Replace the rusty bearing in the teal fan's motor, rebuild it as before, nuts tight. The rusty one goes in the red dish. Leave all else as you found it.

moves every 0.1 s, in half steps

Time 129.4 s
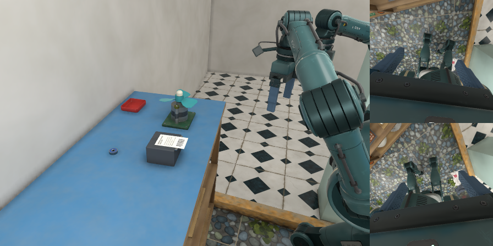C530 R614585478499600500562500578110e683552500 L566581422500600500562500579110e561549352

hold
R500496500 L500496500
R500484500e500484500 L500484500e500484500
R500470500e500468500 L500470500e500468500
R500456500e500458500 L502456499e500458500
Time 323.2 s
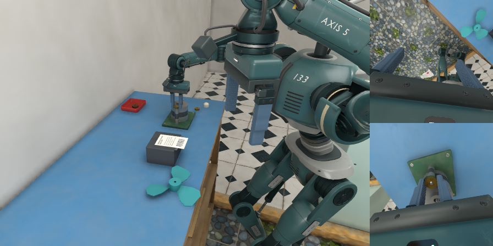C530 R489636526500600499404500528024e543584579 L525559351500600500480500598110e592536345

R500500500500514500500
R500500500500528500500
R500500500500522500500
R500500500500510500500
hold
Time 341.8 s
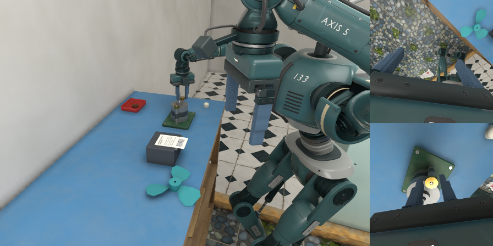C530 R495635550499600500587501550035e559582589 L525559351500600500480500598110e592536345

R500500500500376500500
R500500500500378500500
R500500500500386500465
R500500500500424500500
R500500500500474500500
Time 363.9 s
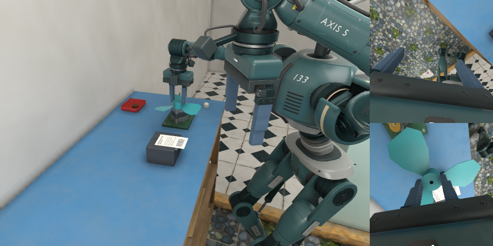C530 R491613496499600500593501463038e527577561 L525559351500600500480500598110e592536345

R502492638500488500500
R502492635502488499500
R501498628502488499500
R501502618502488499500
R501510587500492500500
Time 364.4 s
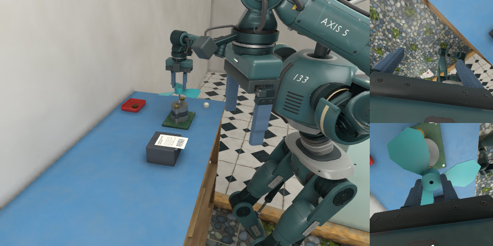C530 R491612531499600500596501473038e545578580 L525559351500600500480500598110e592536345

R500514551500496500500
R499510521
hold
hold
hold
hold
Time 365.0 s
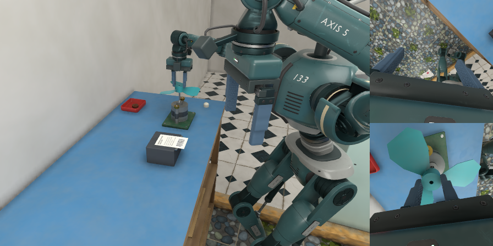C530 R491614538499600500597501475038e549579583 L525559351500600500480500598110e592536345

R502508499
R502516499
R502522499
R502526499
R500538500
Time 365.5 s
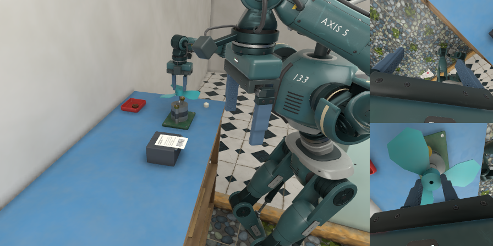C530 R492619538499600500597501475038e550580583 L525559351500600500480500598110e592536345

R501546502
R500540500
R500526500
R500512500
hold
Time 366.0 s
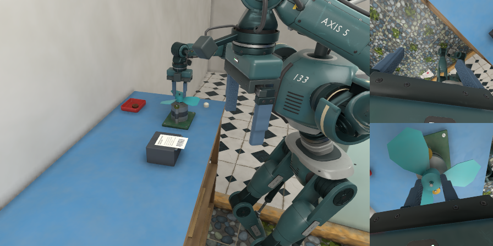C530 R492626538499600500597501475038e551582584 L525559351500600500480500598110e592536345

hold
R500504500499498498518
hold
R500504500500500500500
hold
R502496499
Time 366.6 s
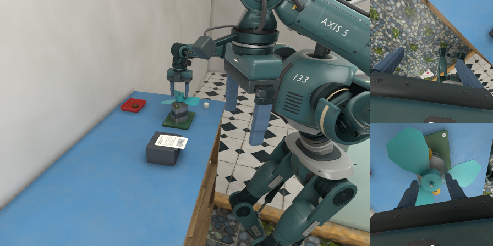C530 R492627538499600500597501475056e551582584 L525559351500600500480500598110e592536345

R504482502
R509466511500506500500
R532458536500524500500
R557462564500544500493
R578480586500556500500
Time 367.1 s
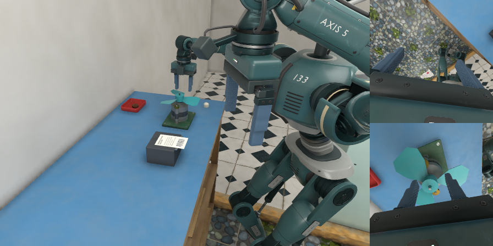C530 R498619545499600500591501460053e559580588 L525559351501600500480500598110e592536345

R586502595499562498493
R588524596499562498500
R587540594500562497500e627494520
R581562586502562499500e617498508
R568582574500562500500
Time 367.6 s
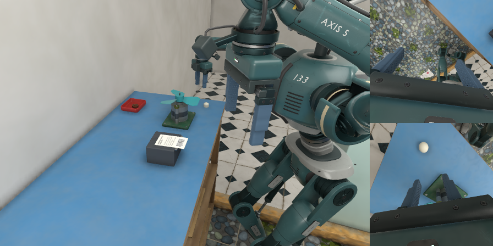C530 R520627570499600500555500416046e591578595 L525559351500600500480500598110e592536345

R549598553500560500500
R531602534500554500500
R514580517500540500500
R505552506500526500500
R501524502
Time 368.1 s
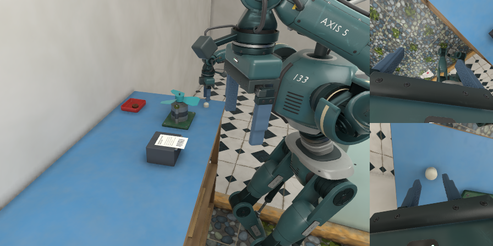C530 R528648579499600500516500401046e600576595 L525559351500600500480500598110e592536345

R500508500
R500500500500500500500
hold
R500502500
R500516500e496508501
R500530500
